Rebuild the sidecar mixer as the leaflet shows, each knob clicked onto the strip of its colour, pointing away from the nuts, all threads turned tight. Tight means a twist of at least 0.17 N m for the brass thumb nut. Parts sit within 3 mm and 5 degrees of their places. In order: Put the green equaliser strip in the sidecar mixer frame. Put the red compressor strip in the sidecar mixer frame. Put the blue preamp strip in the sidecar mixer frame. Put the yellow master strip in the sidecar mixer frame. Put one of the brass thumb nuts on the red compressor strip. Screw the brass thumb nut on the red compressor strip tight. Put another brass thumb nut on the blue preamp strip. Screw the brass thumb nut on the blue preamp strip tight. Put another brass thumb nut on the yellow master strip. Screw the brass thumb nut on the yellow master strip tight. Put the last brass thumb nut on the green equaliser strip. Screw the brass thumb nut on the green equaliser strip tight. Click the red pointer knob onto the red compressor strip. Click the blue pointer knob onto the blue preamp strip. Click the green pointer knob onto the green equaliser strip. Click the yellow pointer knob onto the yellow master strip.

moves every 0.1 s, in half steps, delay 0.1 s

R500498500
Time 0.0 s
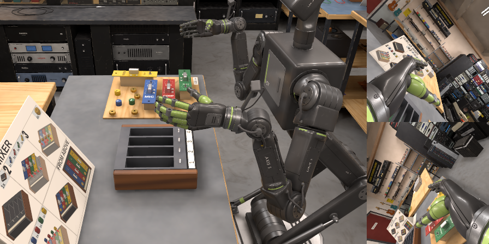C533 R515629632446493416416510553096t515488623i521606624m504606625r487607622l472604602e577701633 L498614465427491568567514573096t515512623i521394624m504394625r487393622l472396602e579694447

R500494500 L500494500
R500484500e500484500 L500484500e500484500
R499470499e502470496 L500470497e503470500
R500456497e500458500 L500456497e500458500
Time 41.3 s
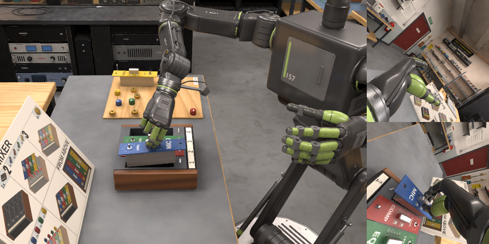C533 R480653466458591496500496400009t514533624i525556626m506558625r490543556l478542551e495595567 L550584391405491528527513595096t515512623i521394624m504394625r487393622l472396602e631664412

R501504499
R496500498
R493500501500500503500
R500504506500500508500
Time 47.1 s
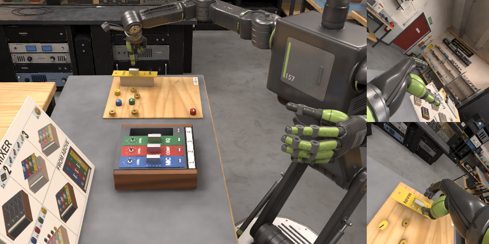C533 R452658616501600499501501600030t515524625i524569625m506569625r490540566l479539559e525601614 L550584392404491528527513595096t515512623i521394624m504394625r487393622l472396602e631664411

hold
hold
R503498497
hold
hold
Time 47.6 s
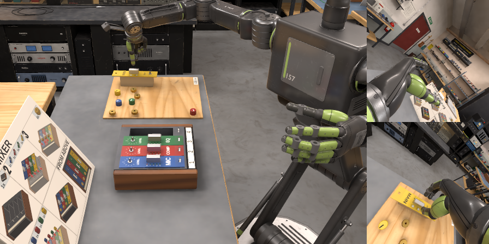C533 R452658615500600500500500600030t515524625i524569625m506569625r490540566l479539559e525601615 L550584392404491528527514595096t515512623i521394624m504394625r487393622l472396602e631664411

hold
R504522502
R505546506500502500500t500507500i500496500m500495500
R505552506
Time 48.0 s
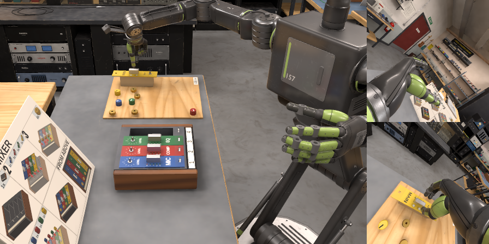C533 R453661616500600500501500600030t515524625i524569625m506569625r490540566l479539559e525602614 L550584392405491528527514595096t515512623i521394624m504394625r487393622l472396602e631664411

R504542502t500507500i500496500m500494500
R504524499t500506500i500496500m500494500
Rt500505500i500496500m500494500
Rt500505499i500496500m500494499
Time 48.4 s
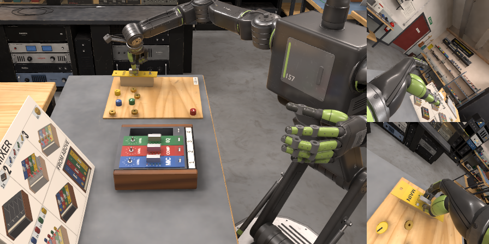C533 R453670616500600500501500600014t515533625i524564625m506562626r490540566l479539559e524602614 L550584392405491528527513595096t515512623i521394624m504394625r487393622l472396602e631664411

Rt500506499i500496500m500500499
Rt500501499i500495500
Rt500502499i500499500m500497499
Rt501509497i499497498m499493498r500500499
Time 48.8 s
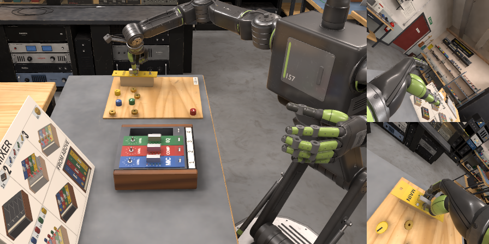C533 R453669616500600500501500600012t515534625i524561626m507562625r490540566l479539559e524602614 L550584392405491528527513595096t515512623i521394624m504394625r487393622l472396602e631664411

Rt502517494i498493497m499490497r500500497l500501498
Rt502521492i498491496m499489495l501500497
Ri499491497r500500497l501501497
Rr500500497l501501498
Rr500500497l501500498
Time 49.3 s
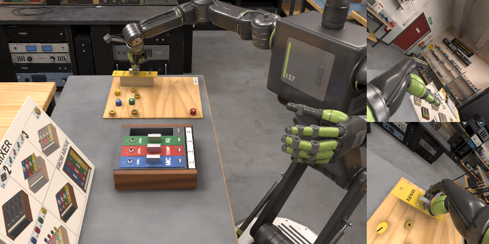C533 R453669616500600500501500600009t515536624i523560625m506560625r490540563l479539556e524602614 L550584392405491528527513595096t515512623i521394624m504394625r487393622l472396602e631664411

Rr500500497l500500498
R503494500
Rr500501497l500500498
hold
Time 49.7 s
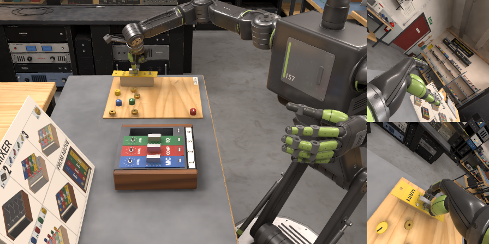C533 R453669616500600500501500600009t515536624i524560625m506560625r490540560l479540554e524602614 L550584392405491528527513595096t515512623i521394624m504394625r487393622l472396602e631664411

Rr500501498l500501498
hold
R504478499
R504448499r500501499l500501499
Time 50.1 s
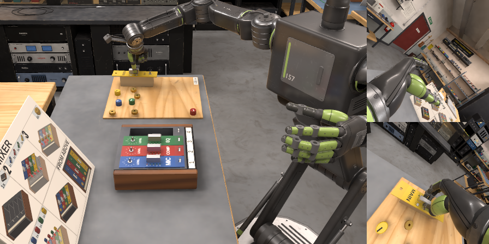C533 R453668616500600500501500600009t515536624i524560625m506560625r490541557l478541552e525602614 L550584392405491528527513595096t515512623i521394624m504394625r487393622l472396602e631664411

R503418494500498500500
R503396489500492500500
R507402469500474500500r499501499
R510432440500448500500
